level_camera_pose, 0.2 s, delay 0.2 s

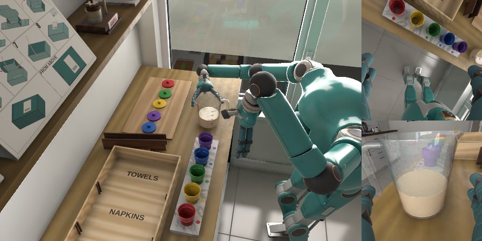R 102 1089 1328, 5 14 -99, -100 0 -5, 126, tips 0 -75 145, 12 74 147, -12 74 147. L 149 760 763, -22 96 19, -19 -23 95, 126, tips 0 75 145, 12 -74 147, -12 -74 147. Base. Camera 1170, -2 67 74, 100 3 0
R525772582505514401400500495126t500500500i500500500m500500500 L537690441478596519481477595126t500500500i500500500m500500500 B500500500

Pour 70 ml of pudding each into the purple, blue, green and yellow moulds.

R526775570506514401400500494126
